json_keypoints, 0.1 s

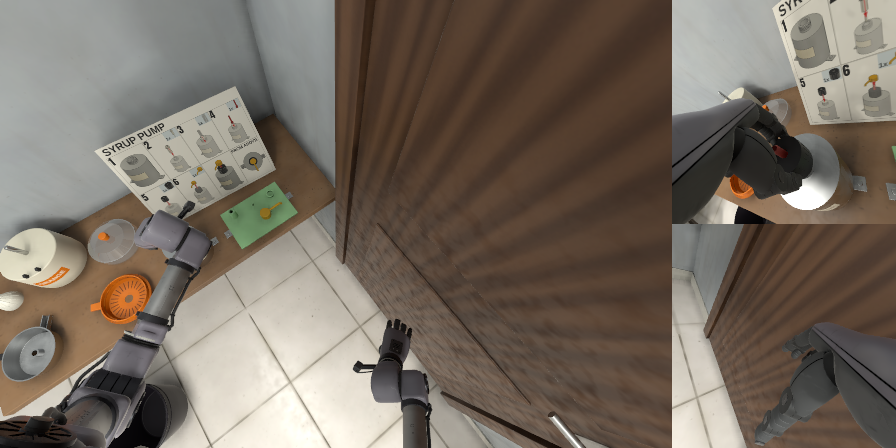R 251 -147 689, -1 -10 -99, 100 -10 0, 96, tips 15 -12 123, 26 105 124, 5 106 125, -16 106 122, -40 102 103. L 361 521 917, 0 1 -100, -10 -100 -1, 42, tips 15 -17 124, 23 -74 126, 5 -73 125, -12 -43 56, -28 -40 51. Base. Camera 214 14 1705, 35 9 -93, 24 -97 0
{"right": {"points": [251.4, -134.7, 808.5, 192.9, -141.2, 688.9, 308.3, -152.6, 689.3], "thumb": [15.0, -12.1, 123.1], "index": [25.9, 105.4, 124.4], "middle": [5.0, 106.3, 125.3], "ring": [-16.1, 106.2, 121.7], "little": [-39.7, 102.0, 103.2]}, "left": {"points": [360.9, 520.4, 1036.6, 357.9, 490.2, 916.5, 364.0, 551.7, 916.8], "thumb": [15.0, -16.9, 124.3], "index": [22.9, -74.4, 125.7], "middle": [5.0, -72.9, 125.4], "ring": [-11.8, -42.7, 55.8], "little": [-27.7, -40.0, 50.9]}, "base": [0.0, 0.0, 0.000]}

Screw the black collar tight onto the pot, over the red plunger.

{"right": {"points": [251.2, -134.6, 808.4, 192.7, -141.1, 688.8, 308.1, -152.5, 689.2]}, "left": {"points": [361.7, 520.6, 1033.6, 353.7, 499.4, 913.5, 370.2, 543.1, 913.8], "thumb": [18.1, -46.4, 116.4], "index": [22.0, -58.9, 122.5], "middle": [5.0, -58.5, 120.9], "ring": [-11.6, -42.7, 55.7], "little": [-27.5, -40.1, 50.9]}, "base": [-0.1, 0.1, 0.000]}
